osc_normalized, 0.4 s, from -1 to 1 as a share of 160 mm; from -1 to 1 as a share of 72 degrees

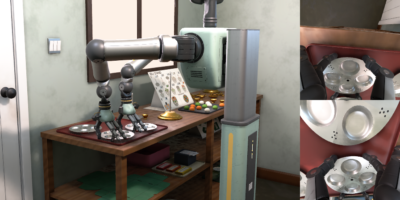R 483 81 24, -2 0 -100, -100 0 2, 65, tips 0 -43 145, 23 103 129, 0 40 146, -23 103 129. L 483 257 22, -1 -1 -100, 100 -1 -1, 64, tips 0 42 145, 23 -103 129, 0 -40 146, -23 -102 129. Base. Camera -713 1645 532, 55 -82 -17, -83 -56 0

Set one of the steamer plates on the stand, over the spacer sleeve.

[-0.003, 0.028, 0.016, 0.082, 0.003, -0.004, -0.03, 0.000, 0.000, 0.000, 0.000, 0.000, 0.000, 0.000, 0.000, 0.000, 0.000, 0.000, 0.000, 0.001, -0.033, 0.021, -0.084, 0.000, 0.005, -0.03, 0.000, 0.000, 0.000, 0.000, 0.000, 0.000, 0.000, 0.000, 0.000, 0.000, 0.000, 0.000, 0.000, 0.000, 0.000]
